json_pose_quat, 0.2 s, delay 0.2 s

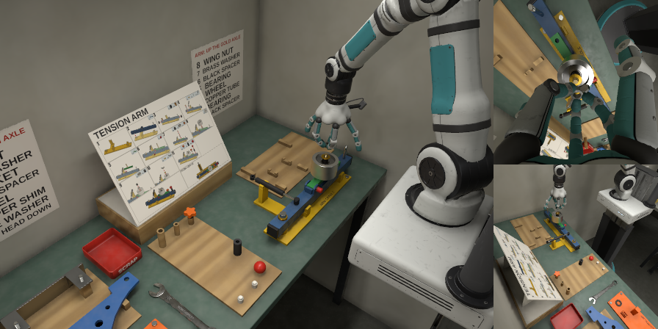R 443 -208 216, 0 0 -100, -7 100 0, 17, tips 0 -13 146, 89 -29 145, 11 14 146, -10 14 146, -89 -29 145. Base. Camera -17 802 953, 49 -62 -61, -78 -63 2
{"arm": {"position": [0.443, -0.208, 0.216], "rotation": [0.001, 0.033, -0.999, 0.001], "gripper": 0.017, "thumb": [0.000, -0.013, 0.146], "index": [0.089, -0.029, 0.145], "middle": [0.011, 0.014, 0.146], "ring": [-0.010, 0.014, 0.146], "little": [-0.089, -0.029, 0.145]}, "base": [0.000, 0.000, 0.000]}

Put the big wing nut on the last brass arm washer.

{"arm": {"position": [0.444, -0.210, 0.186], "rotation": [0.002, 0.033, -0.999, 0.001], "gripper": 0.001, "thumb": [0.000, 0.001, 0.138], "index": [0.090, -0.029, 0.145], "middle": [0.000, 0.004, 0.139], "ring": [-0.001, 0.002, 0.138]}}
